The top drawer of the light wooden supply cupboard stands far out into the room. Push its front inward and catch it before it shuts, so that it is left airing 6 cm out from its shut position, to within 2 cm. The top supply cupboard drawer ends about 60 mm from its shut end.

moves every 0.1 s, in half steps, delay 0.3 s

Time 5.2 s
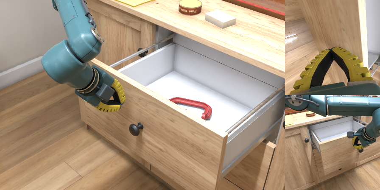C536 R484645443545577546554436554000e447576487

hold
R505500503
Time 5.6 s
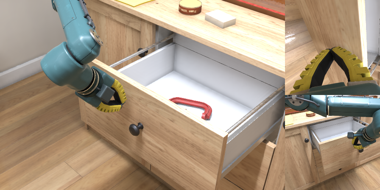C536 R484645443545576546554435554000e447576488

R518500521
R526500527
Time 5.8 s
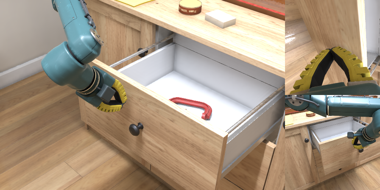C536 R485645444545576546554436554000e447576488

R538500539
R557500558
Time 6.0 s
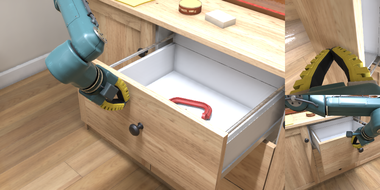C536 R487645446545577545554436554000e448577491

R567500568
R567500568
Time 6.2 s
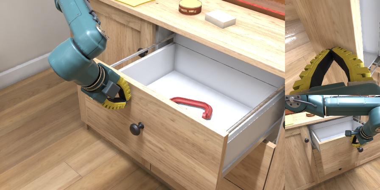C536 R489645448545577545555436554000e448578494

R567500568
R569500568
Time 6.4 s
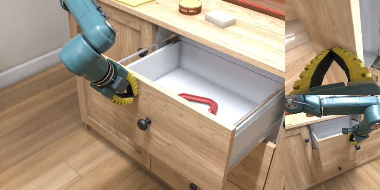C536 R495645454545577545555436554000e450580499

R569500570
R569500570
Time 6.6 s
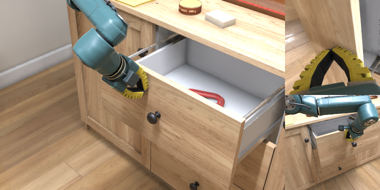C536 R501645461545577545555436554000e451581504

R569500568
R566500564
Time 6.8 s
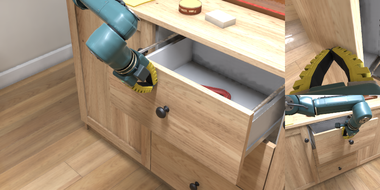C536 R508645467544577546555436554000e452582508

R563500561
R556500556
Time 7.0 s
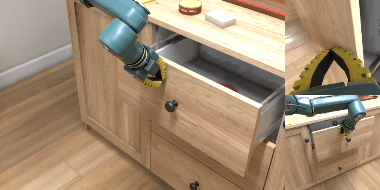C536 R514645474544577546555436554000e453583512

R551500549
R543500540
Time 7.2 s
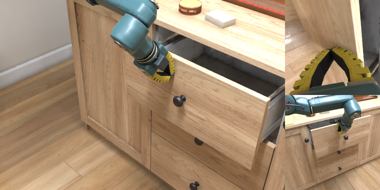C536 R520645479544577546555436554000e454584515

R535500534
R528500527
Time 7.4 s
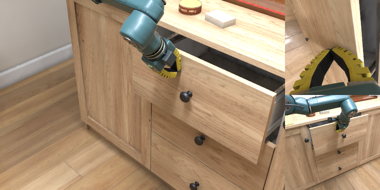C536 R524645484544577546555436554000e455584518

R522500520
R517500515
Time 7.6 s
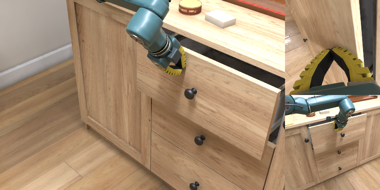C536 R527645487544577546555436554000e456584519

hold
hold
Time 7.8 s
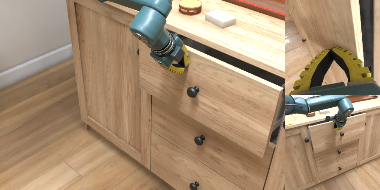C536 R529645488544577546554436554000e456584520

R509500506
R504500501
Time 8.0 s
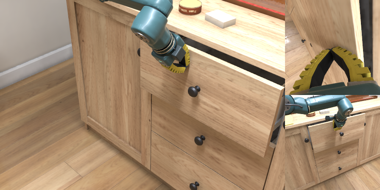C536 R529645489545577546554436554000e456584520

R494498491500500498540
R476494474500500498540
R456490456500500500540
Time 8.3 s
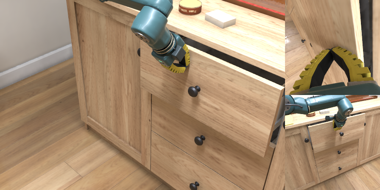C536 R529645489545577546554436554000e456584520

R446482443500500500540
R443472438500500500540
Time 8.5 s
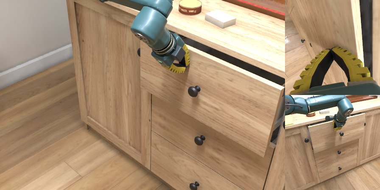C536 R528645487545576546554435554004e455584519

R441464440500500500540
R446458445500500502540
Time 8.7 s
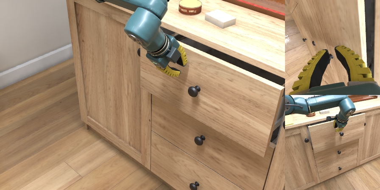C536 R522643482545576546554435554029e454584516

R456460456500500502529
R466466464
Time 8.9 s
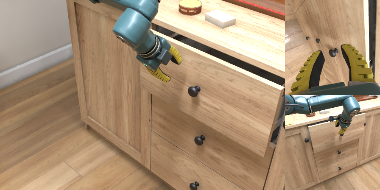C536 R516640475546576546553435554056e452582513

R477476478
R487484488
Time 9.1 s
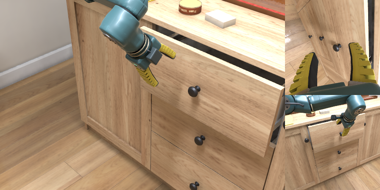C536 R510635469546576546554435554083e451581510

R495492495
R498498498
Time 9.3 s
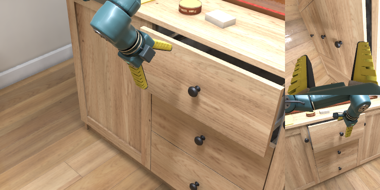C536 R507631466546576546554435554092e450579509

hold
hold
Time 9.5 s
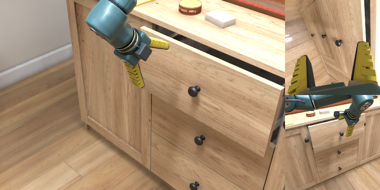C536 R506630465545576546554435554092e450579508

hold
hold
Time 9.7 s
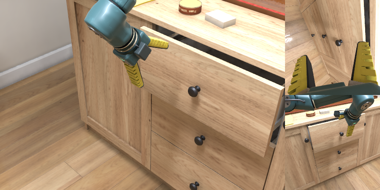C536 R506630465545576546554435554092e450579508

hold
hold
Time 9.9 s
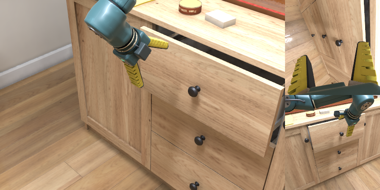C536 R506630465545576546554435554092e450579508

hold
hold
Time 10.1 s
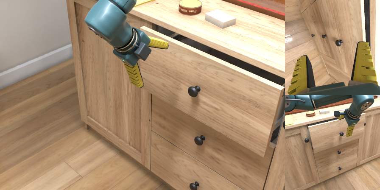C536 R506630465545576546554435554092e450579508

hold
hold
